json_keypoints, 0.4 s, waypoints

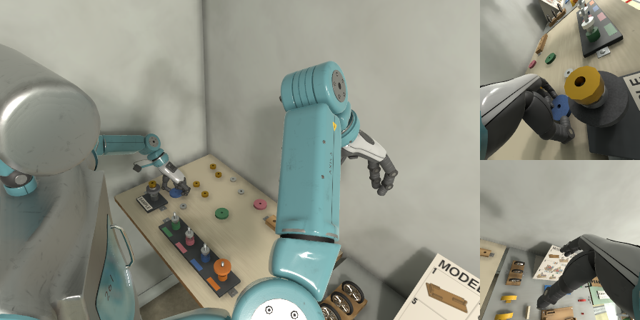R 552 -30 1295, 0 0 -100, 100 0 0, 96, tips 15 -12 123, 21 106 124, 4 106 125. L 256 579 797, 0 0 -100, -85 53 0, 27, tips 16 -18 106, 16 -77 107, 6 -43 74. Base. Camera 261 -415 1670, 19 79 -59, 98 -22 3
{"right": {"points": [552.7, -29.7, 1415.0, 494.5, -29.7, 1295.1, 610.5, -29.8, 1294.9], "thumb": [15.0, -12.0, 123.1], "index": [21.2, 105.6, 124.3], "middle": [4.0, 106.3, 125.3]}, "left": {"points": [256.3, 579.4, 917.5, 236.1, 591.9, 797.5, 275.9, 567.1, 797.4], "thumb": [16.2, -18.3, 106.4], "index": [16.0, -77.1, 107.3], "middle": [6.4, -43.3, 73.6]}, "base": [0.0, 0.0, 0.000]}

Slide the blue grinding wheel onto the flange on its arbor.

{"left": {"points": [260.2, 560.6, 942.0, 246.5, 569.0, 822.1, 273.2, 552.4, 822.0], "thumb": [16.5, -24.3, 105.5], "index": [17.1, -70.8, 106.3], "middle": [6.4, -43.4, 68.4]}, "base": [0.1, 0.0, 0.000]}
